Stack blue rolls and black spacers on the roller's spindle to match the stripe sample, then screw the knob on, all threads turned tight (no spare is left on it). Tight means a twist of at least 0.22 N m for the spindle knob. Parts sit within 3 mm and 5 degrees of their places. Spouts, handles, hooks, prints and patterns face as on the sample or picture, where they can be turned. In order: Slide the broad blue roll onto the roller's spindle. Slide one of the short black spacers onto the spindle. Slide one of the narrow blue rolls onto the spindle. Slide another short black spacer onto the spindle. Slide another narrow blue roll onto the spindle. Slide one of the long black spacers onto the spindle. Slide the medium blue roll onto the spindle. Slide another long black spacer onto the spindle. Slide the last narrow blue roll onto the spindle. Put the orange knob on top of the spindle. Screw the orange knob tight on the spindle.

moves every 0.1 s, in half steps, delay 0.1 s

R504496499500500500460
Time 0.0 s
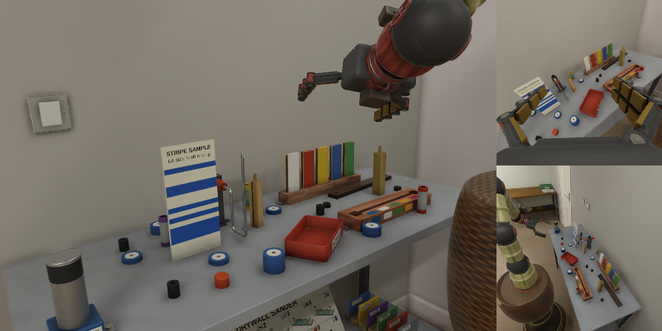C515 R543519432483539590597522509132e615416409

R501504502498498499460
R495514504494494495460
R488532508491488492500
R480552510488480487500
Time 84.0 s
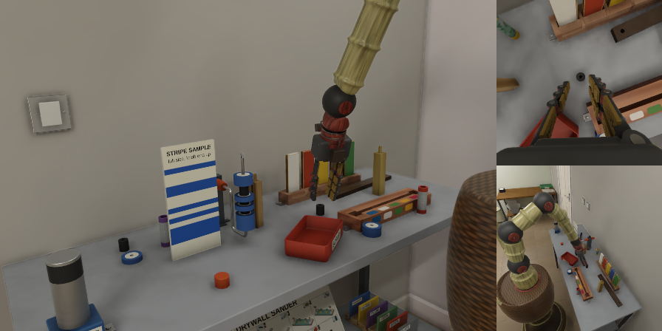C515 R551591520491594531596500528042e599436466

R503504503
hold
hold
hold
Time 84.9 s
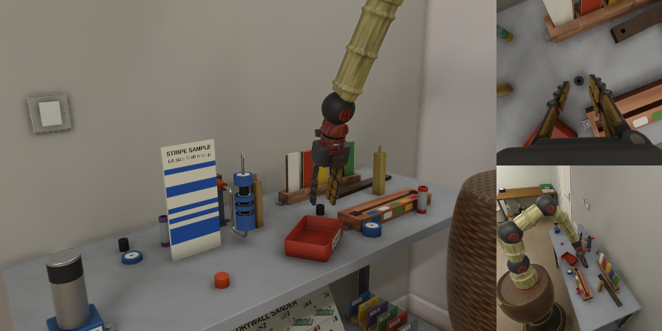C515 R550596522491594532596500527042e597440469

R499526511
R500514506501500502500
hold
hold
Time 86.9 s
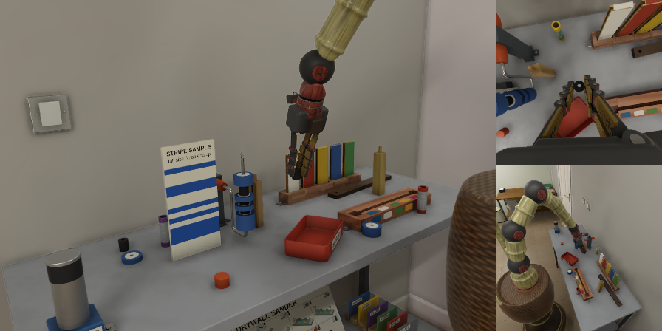C515 R530567508484594530587500549022e600421456

R436434447498480501500
R434438447498480501500
R434438447498480501500
R436440448498480501500
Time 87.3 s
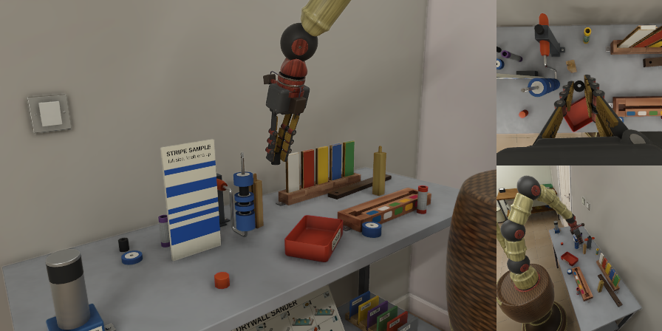C515 R513552495480594527578499562022e601416447

R442448453498482501500
R450456459499486502500
R458470467499488502500
R469482474500490500500
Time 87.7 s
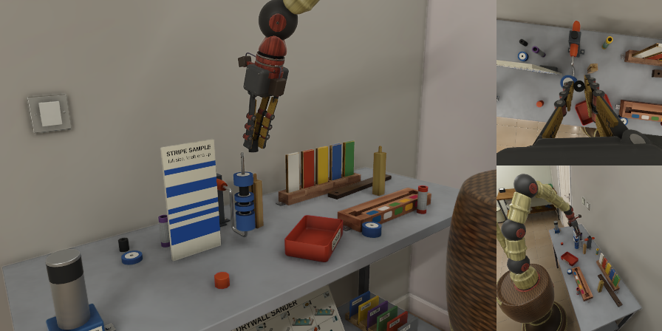C515 R501542485476594523570500571022e599416444

R480496483500494500500
R491504492
hold
R504498499
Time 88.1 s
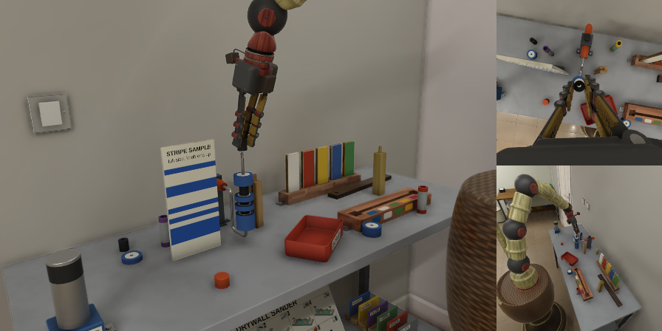C515 R496542482476594523567500574022e597417444

hold
hold
hold
R502498499
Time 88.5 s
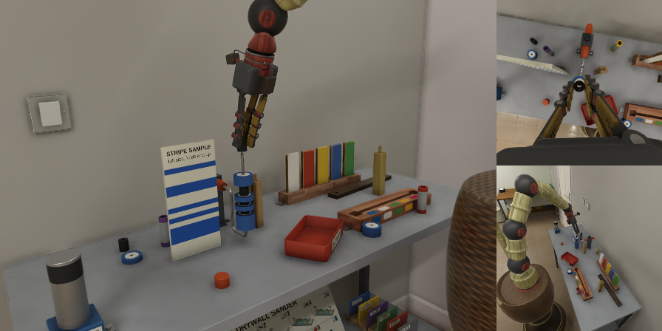C515 R496542482476594523567500574022e597417444

R502500501
R502504501
R502506501
R504508499
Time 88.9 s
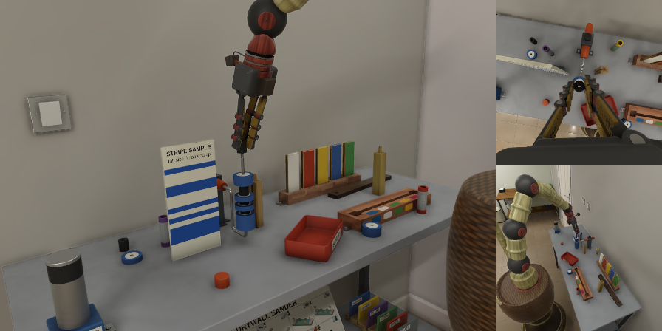C515 R496543482476594522567500574022e596417444

R504508499
R504508499
R504506501
R504506501
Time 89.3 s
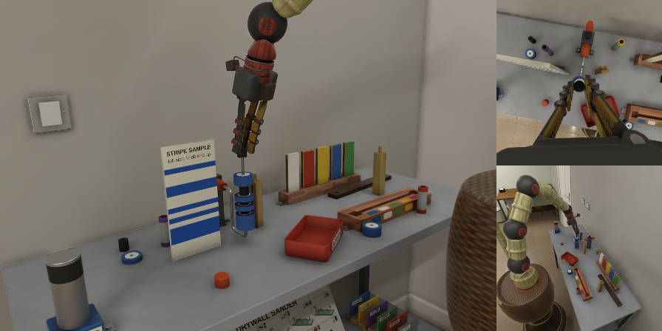C515 R496546482476594522567500574022e595418444

R502508499
R502506499
hold
hold
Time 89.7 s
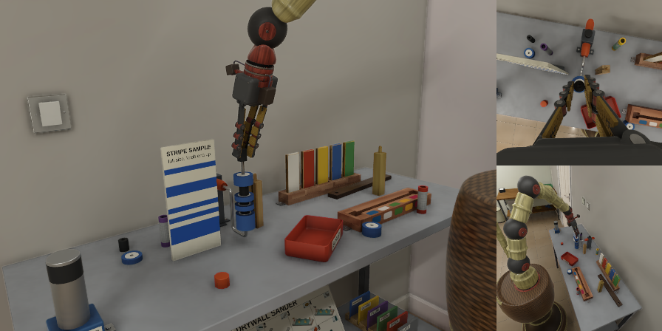C515 R496548482476594523567500574022e594419445

hold
R504502501
R504508501
R504518499
R502526499
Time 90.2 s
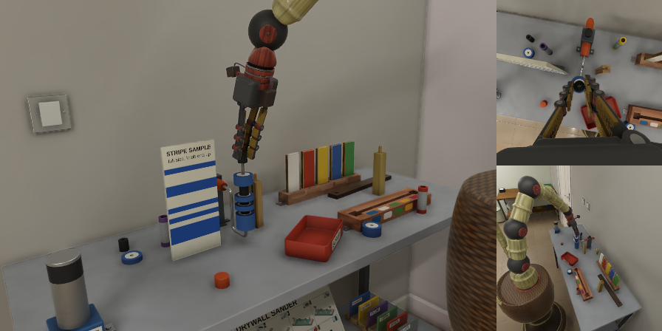C515 R496549482476594523567500574022e594419445

R504530499
R504526499
R504514501
R504506501
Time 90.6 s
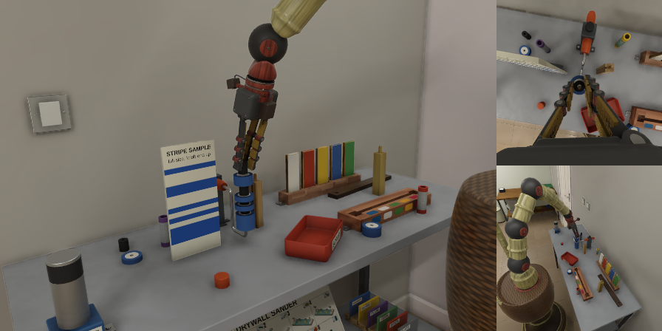C515 R496556482476594522567500574022e591421446

hold
R504500499
hold
hold
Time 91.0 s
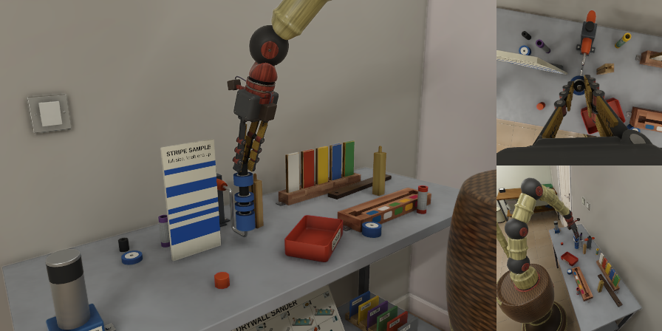C515 R496556482475594523567500574022e590422446

R504500499500500500515
hold
hold
hold
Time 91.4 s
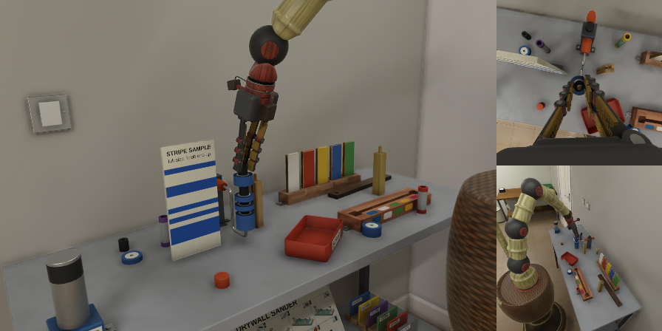C515 R496556482475594523567500574022e590422446

hold
hold
hold
hold
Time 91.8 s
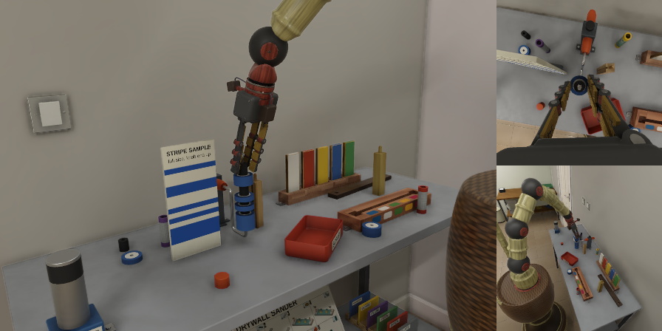C515 R496557482476594523567500574038e590422446

hold
hold
R506486498
R508470493
R509444483500498500500
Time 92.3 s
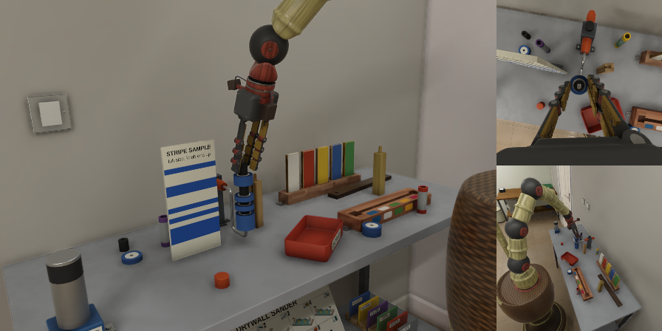C515 R497555482476594523567500574037e590422446

R506426471500496500528
R488422462500496500500
R467434454
R440456447500506500500
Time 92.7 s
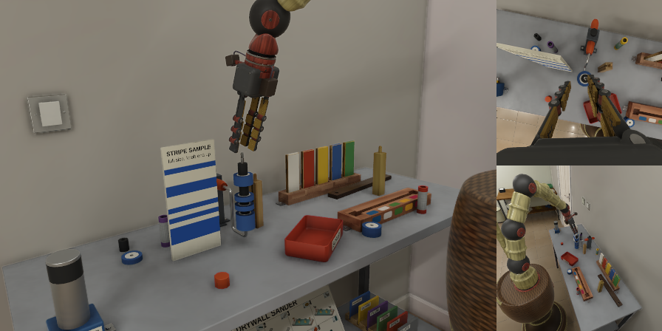C515 R494539473475594522566500575038e597416440

R420476445501516502500
R412490443501520502500
R412494443502522501500
R414496445503524503500
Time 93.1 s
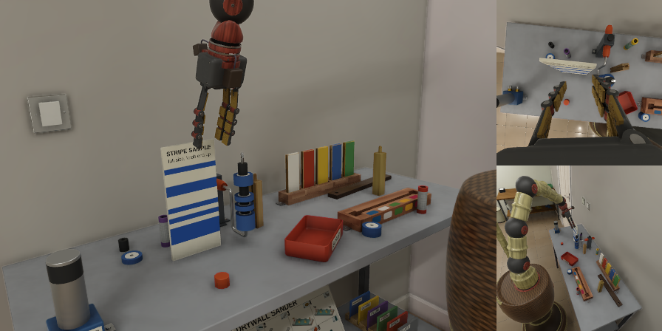C515 R475537461478594527576499565065e584423435

R414494445501524504500
R412496445501524504500
R413500447503524503500
R412512452503524503500
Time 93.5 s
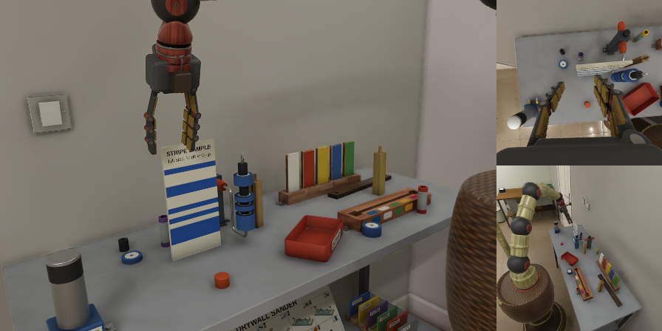C515 R455537449483593532587499550065e567436429

R417526461501524504500
R431550481501514504500
R446566500
R464582519
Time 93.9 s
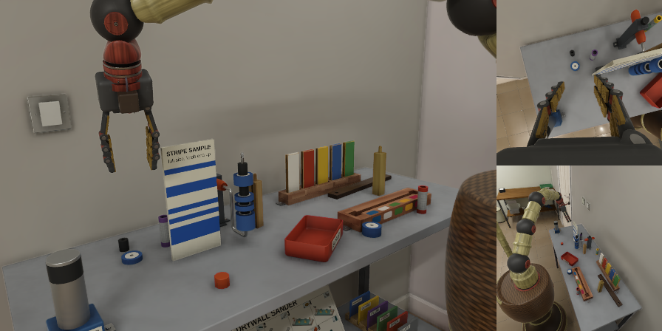C515 R439547444486593535592499540066e551455426

R478592532
R486598536
R488598537
R489598539
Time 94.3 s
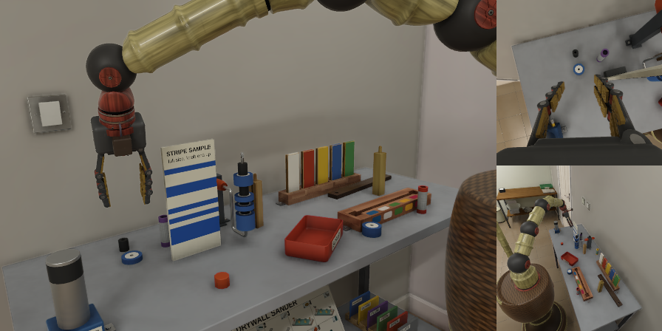C515 R434565449486593534592499540066e546465428

R489598539
R490588536
R493578533
R494562527
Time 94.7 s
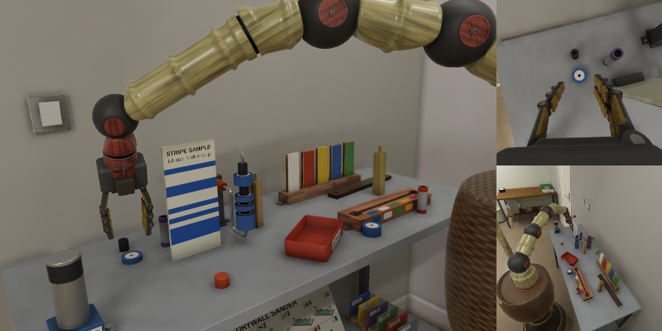C515 R431586457486593534592499540066e540480432

R498548520
R500528513
R502514508
R503504503
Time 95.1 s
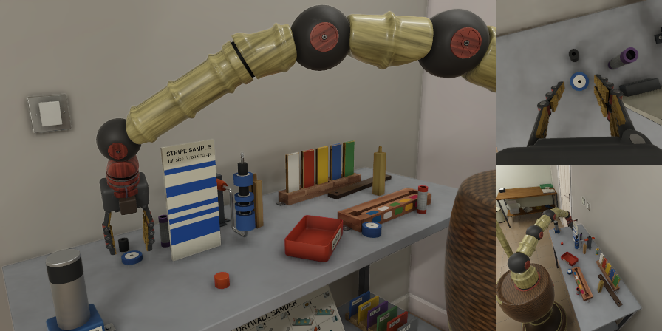C515 R429597461485593534592500540066e537490434

hold
R504496501
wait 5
R506494500
hold
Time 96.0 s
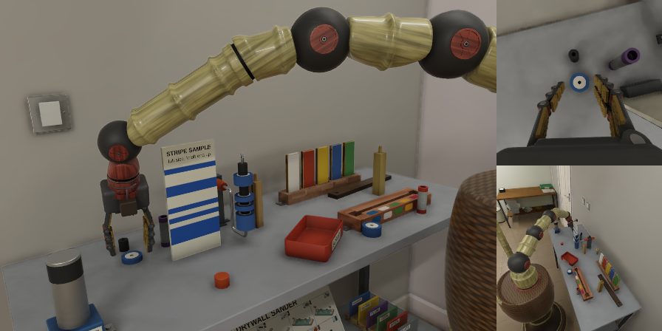C515 R429597461485593534592500540066e537490434

hold
hold
R501506504
R500516508500500500476
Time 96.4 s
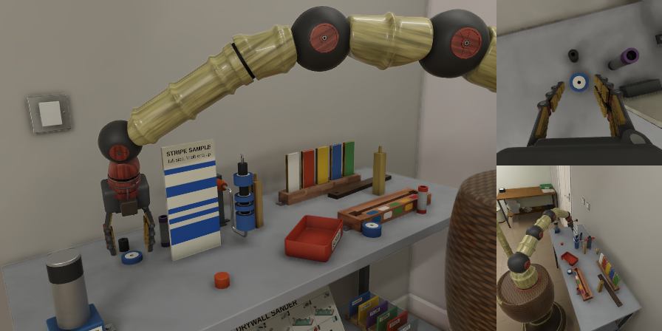C515 R429597461485593534592500540066e537490435

R501520510
R500512508
R503504503
hold
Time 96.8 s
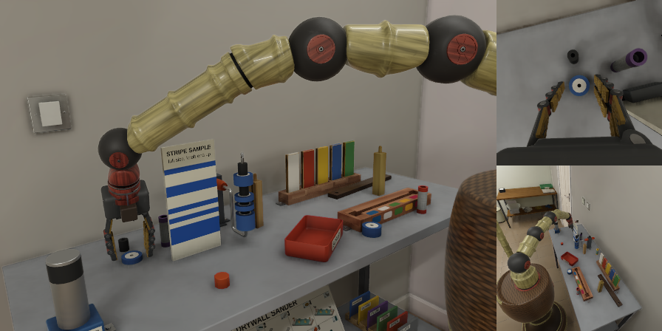C515 R429601463485593534592500540065e536494436

hold
hold
hold
hold
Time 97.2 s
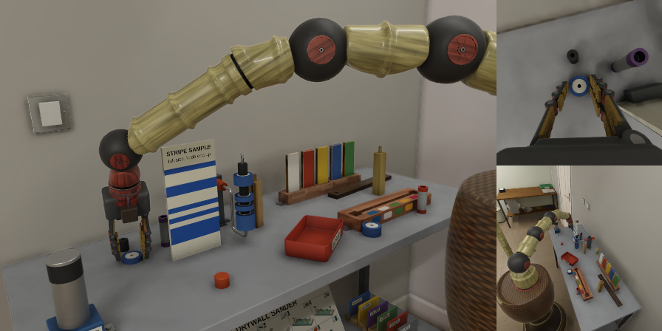C515 R429601463485593534592500540047e536494436

R504484501500498500494
R504468501500496500500
R504438499500494500500
R506416498500490500500
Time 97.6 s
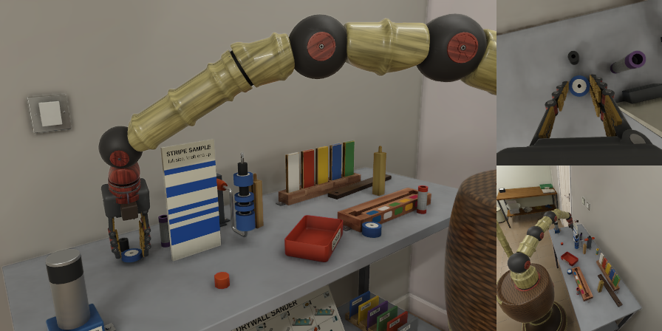C515 R428599463485593534591500542046e537492436

R504398499500488500500
R504392501500488500500
R502390501500488500500
R504388501499488498500
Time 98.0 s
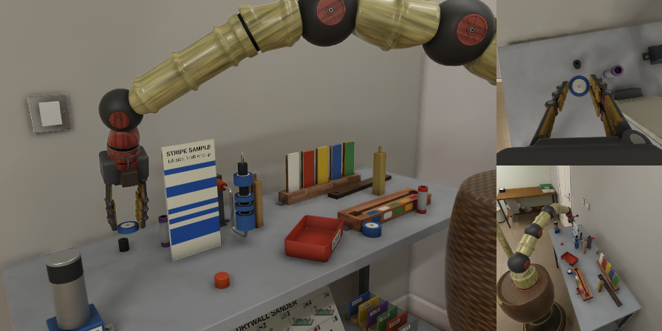C515 R429579463481593533587500549046e541477436

R506390500499488498500
R509388501500488500500
R520392504500488500500
R530392508500490500500
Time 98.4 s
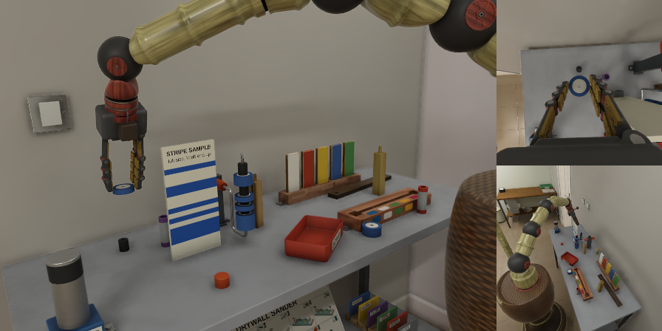C515 R429556463479593531582500557046e547463436

R543396510499490498500
R554404513499490498500
R568416517500492500500
R580428522500494500500
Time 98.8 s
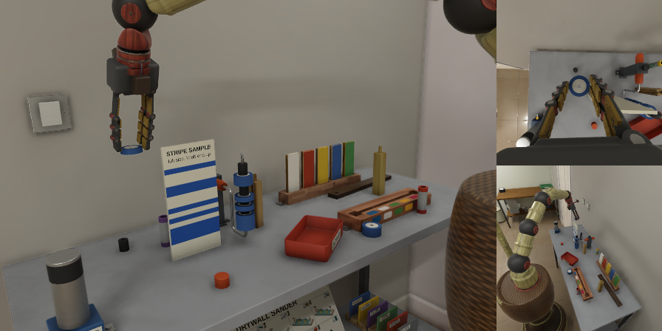C515 R437534465476593529577500564046e558447438

R591444524499494498500
R598460526499494498500
R602478527499494498500
R604488527499496498500
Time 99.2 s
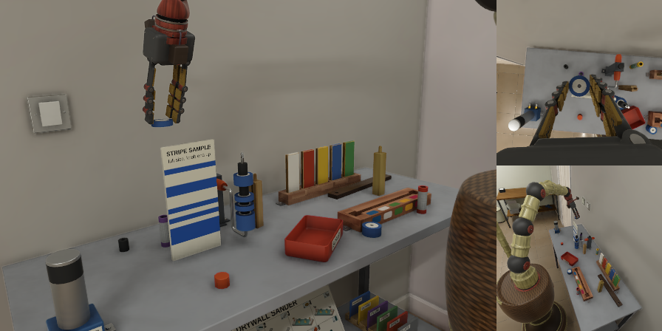C515 R456523471474592528574500568046e575429439

R605500528499496498500
R604508527
R602522525499498498500
R596534525499496498500
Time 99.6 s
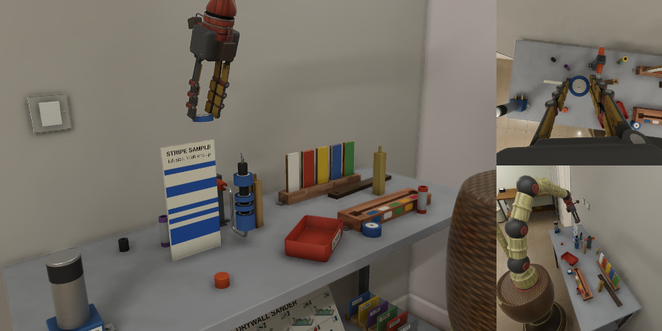C515 R481523478473592527571501570046e596417441

R575548521499496498500
R555556515499496498500
R533556507501496498500
R518548503502496499500
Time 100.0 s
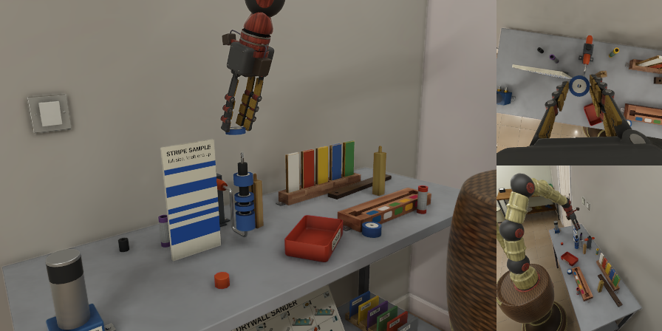C515 R494533482473593525569500572046e601415442

R511532501
R506516500500498500500
R506504500
hold
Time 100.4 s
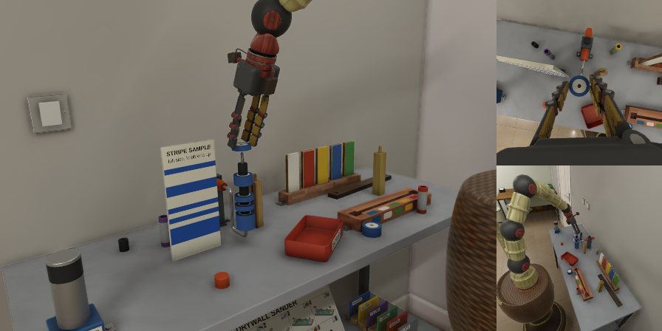C515 R496541482473593526567499574046e599417443

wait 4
R502496499
hold
hold
hold
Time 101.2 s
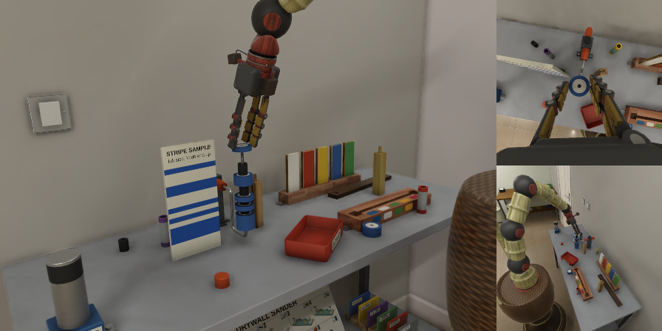C515 R496542482473593525567499574046e599417443

R502498501
R502500501
R504502499
R504504499
R504506499
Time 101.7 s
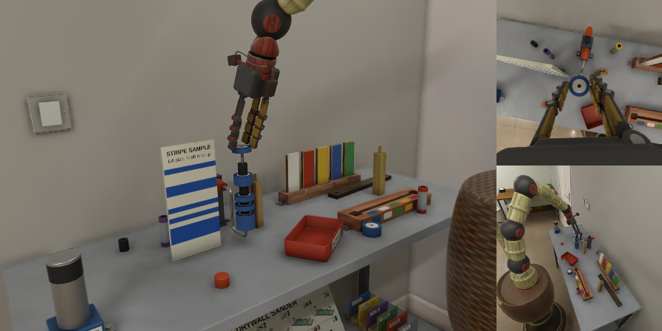C515 R496543482473593525567499574046e598417443

R504508501
R504508501
R504508501
R504508499
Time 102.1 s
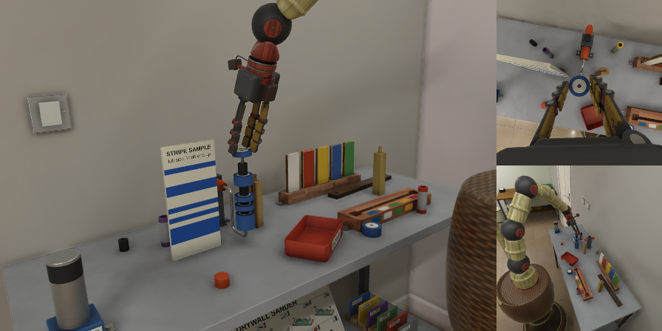C515 R496545482473593525567499574046e597418443

R502508499
R502508499
R502506499
R504506499
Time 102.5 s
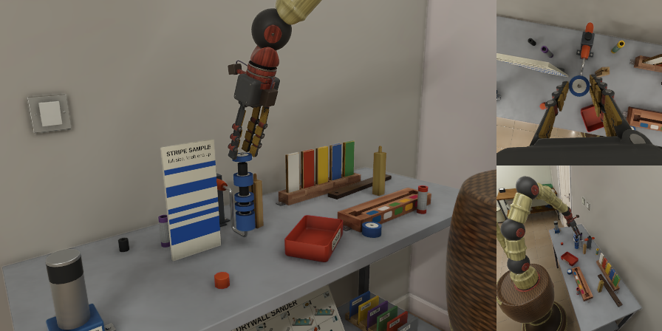C515 R496548482473593525567499574046e596419444

R504508499
R504508501
R504504501
hold
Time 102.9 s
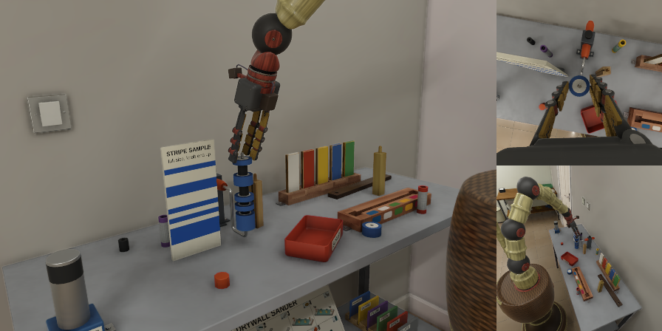C515 R496550482473593525567500574046e595420444

hold
R504500499500500500515
hold
hold
hold
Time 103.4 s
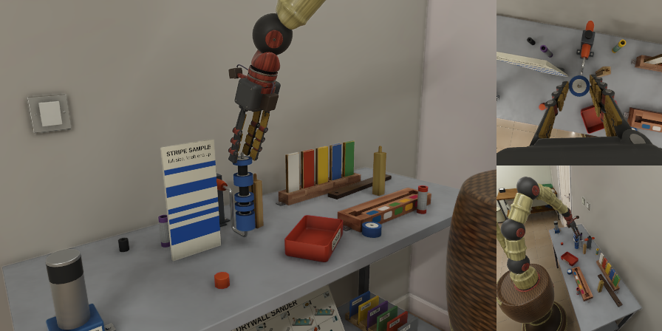C515 R496550482473593526567499574048e595420444

R502496501
hold
hold
hold
R512496490
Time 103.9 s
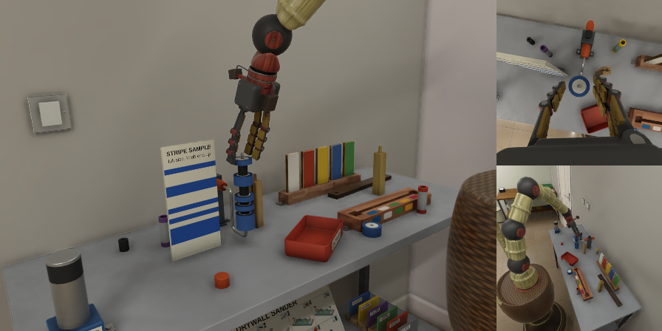C515 R496550482473593526567499574061e595420444

R523496478
R533500457500498500500
R536508434501494502488
R527526418500490500500
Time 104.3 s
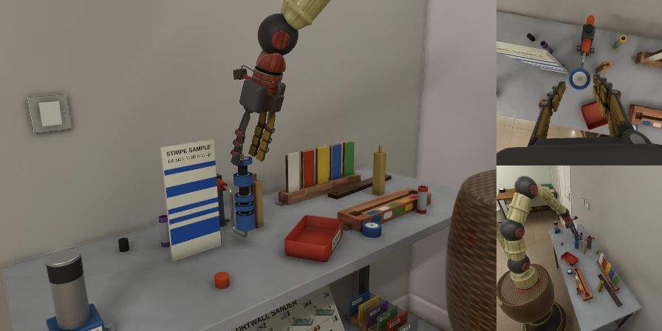C515 R500551477473593525567500574061e598418442

R513544412498488499500
R493558414498486499500
R482564420498482499500
R475566424498482499500
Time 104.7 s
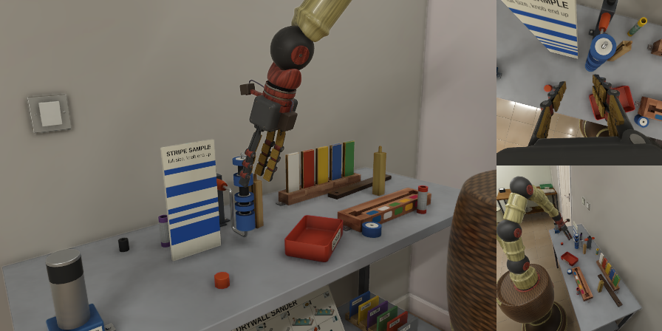C515 R502562457471593522559499581052e593422434

R471568427498482501500
R470570430498482501500
R469570434498484501500
R470566442498488501500
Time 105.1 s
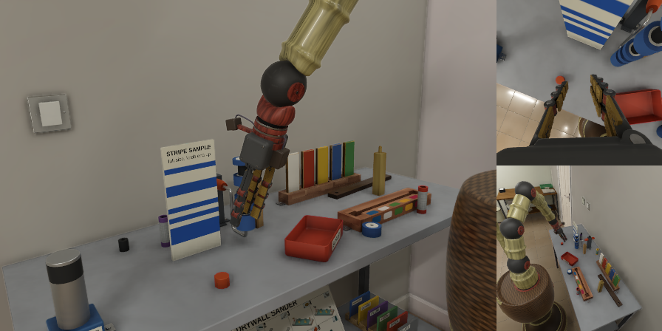C515 R495577441469593518548499588049e581432429

R473562454498490501500
R480552469498492501500
R484542482498494501500
R489526493
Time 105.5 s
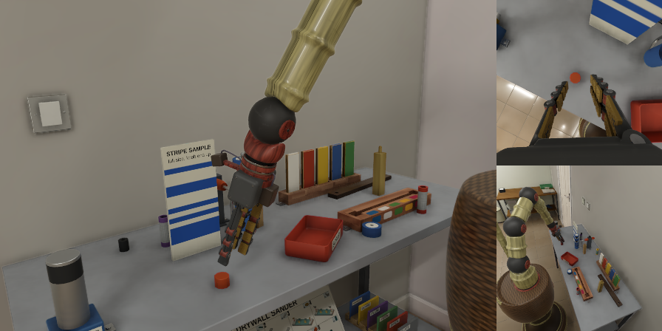C515 R490590432469594515542499591049e573439426

R495514497
R500504500
hold
hold
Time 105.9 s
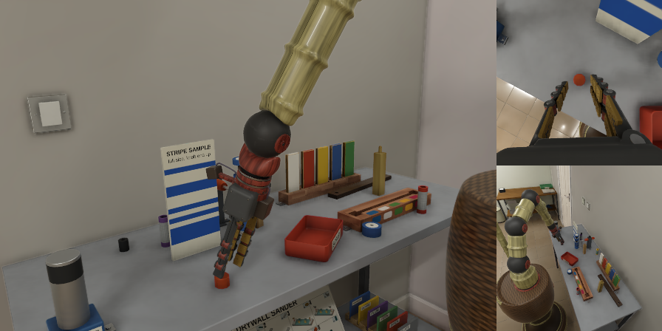C515 R488594431469594514541500591049e570443425

R502496499
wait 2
R501504502
R497514503
R493524504
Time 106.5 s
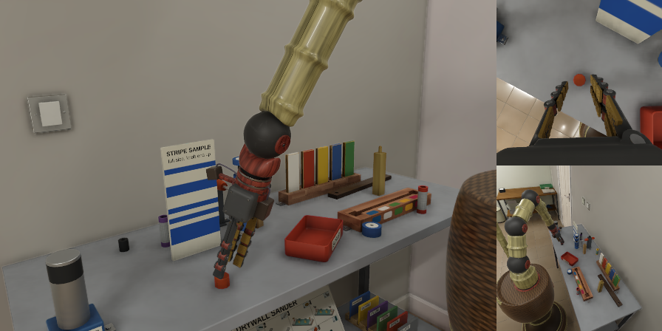C515 R487596431468594514541500591049e569445426

R491526505500500500476
R495520504
R499510502
R502502501
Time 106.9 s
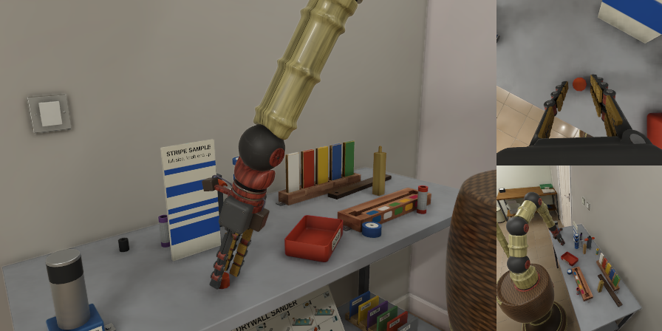C515 R485601432469594514541500591048e566449426

hold
hold
hold
hold
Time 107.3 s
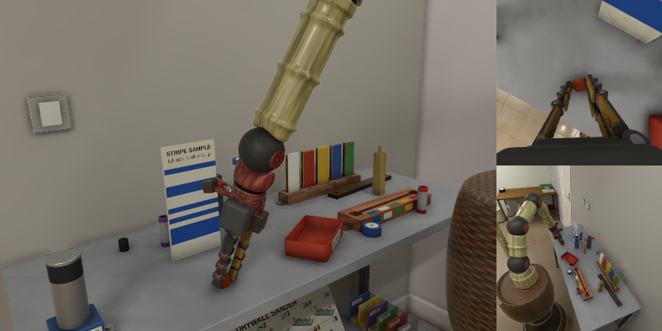C515 R485601432469594514541500591031e566449426

hold
R508484498
R511468496
R519442500
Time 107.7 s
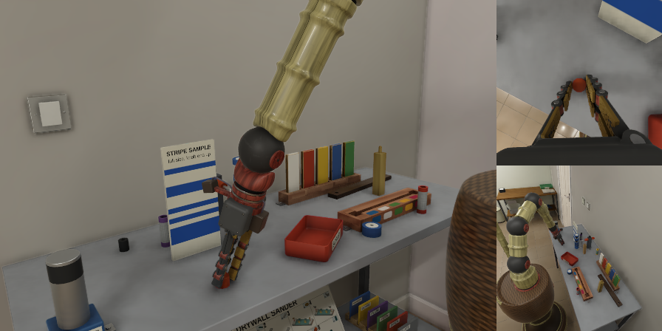C515 R485600432468594514541500591030e567447426

R525422507
R527406519500502500500
R526402532500506500500
R522402544499508498500
